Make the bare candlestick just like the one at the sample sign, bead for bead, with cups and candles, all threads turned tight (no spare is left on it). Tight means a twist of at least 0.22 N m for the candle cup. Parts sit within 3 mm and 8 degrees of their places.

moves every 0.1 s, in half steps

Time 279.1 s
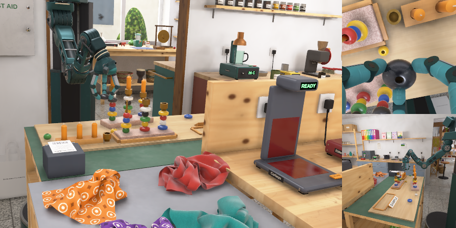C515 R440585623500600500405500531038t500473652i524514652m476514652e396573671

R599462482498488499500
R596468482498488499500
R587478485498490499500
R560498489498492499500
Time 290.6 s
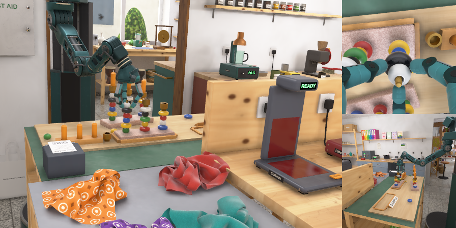C515 R461592619500600500402500517036t500473652i523513652m477513652e407563670

R498470499500496500500t500497501i504502500m497502500
R495444493500492500500
R482454465500482500500m498501500
R466492440500474500500
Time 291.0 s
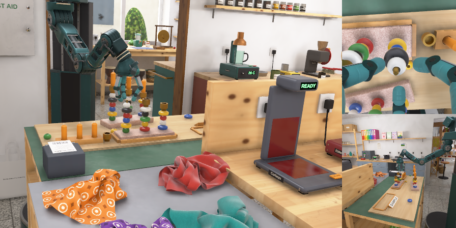C515 R460585618500600499401500513043t500470652i526515652m475515652e408558666

R453532434500474500500
R447560445501476498500
R446578462501478498500
R449584477500478500500
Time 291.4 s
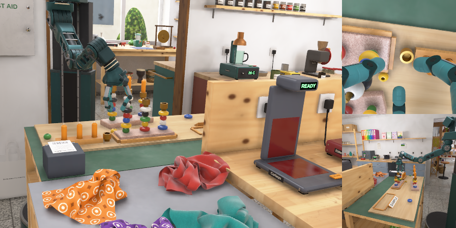C515 R449595605500600500400500493044t500470653i526515652m474515652e400555659

R463586501499476502500
R479582519500476500500
R491570521500482500500
R497554513500488500500
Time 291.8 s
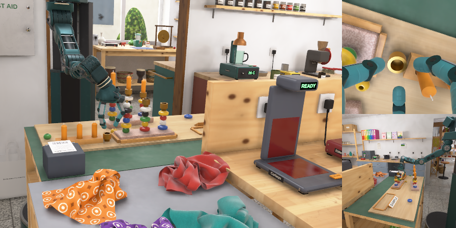C515 R444610607500600501402500478044t500470653i526515652m474515652e397561661

R501530506
hold
hold
hold
hold
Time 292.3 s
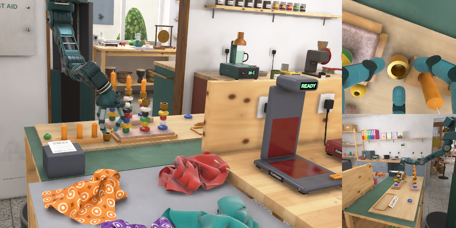C515 R444616608500600500403500474044t500470653i526515652m474515652e397562662

R498514499
R497530500
R497534500
R500528500t500503500i498499500m502499500
